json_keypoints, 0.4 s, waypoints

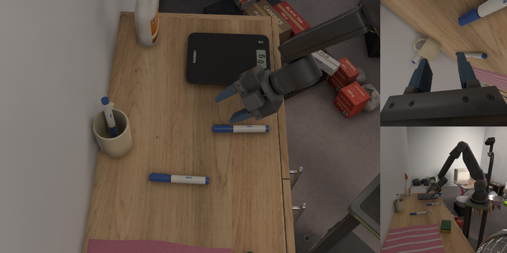R 412 105 117, 49 56 -67, -81 -1 -59, 46. Camera 97 518 931, 36 -34 -87, -68 -74 0
{"arm": {"points": [353.8, 38.7, 198.1, 439.0, 105.6, 136.7, 385.3, 105.2, 97.7]}}

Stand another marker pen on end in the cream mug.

{"arm": {"points": [307.3, -14.3, 174.5, 390.9, 30.0, 93.5, 337.1, 68.3, 86.2]}}
